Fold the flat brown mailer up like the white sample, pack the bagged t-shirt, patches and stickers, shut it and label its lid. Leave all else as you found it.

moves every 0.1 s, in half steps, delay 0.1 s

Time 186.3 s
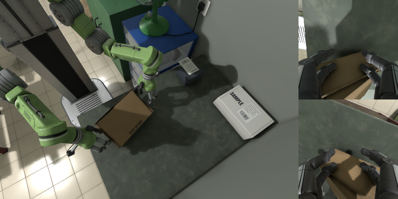C565 R450680279534594508427522565055t518464647i518536646m482536646r482465647e368626323 L500680335485596475575494434056t518536647i518464647m482464647r482536647e444635390

R493480516523500523500m500502501r500498500 L482482504518498524500
R493482516521500521500 L484482501520500526500m500501500
R493484516521500521500 L484484501520500526500
R494484514521500521500e526468480 L483486503520498526500e534424472
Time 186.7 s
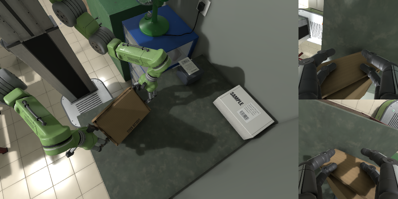C565 R447677282518596522425499566055t518464647i518536646m482535647r482465647e375617317 L497677338469594490573517434056t518536647i518464647m482464647r482536646e451628385

R494484514520500520500m500503500e523488483 L483488503518498524500e533424473
R497490511516500513500 L486490500511498514500e521454482
Rm500504500
hold
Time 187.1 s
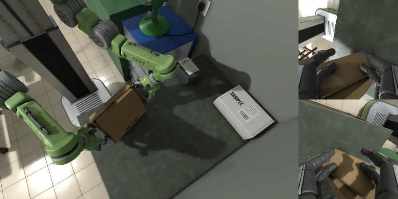C565 R445675284504594534427480565055t518464647i518536646m482535647r482464647e382612311 L495675340455589501570536438056t518536647i518464647m482465647r482537646e457616380

hold
Rr500499499 Lr500499500
hold
hold
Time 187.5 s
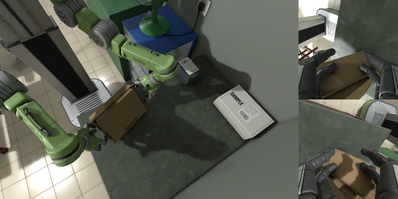C565 R445674284504594535427479565055t518464647i518535646m482535646r482464647e382611311 L495674340455589502570536438056t518536647i518464647m482465647r482537647e458615380

R493494516507504504500r500499500 L490496496504502507500
R483492523511508511500m500504501 L487496499511506514500
R480492525514510514500e504490499 L486496497513508516500e534452466
R482494524516510513500r500499501e507484490 L487494496514506514500m500500499e531454466
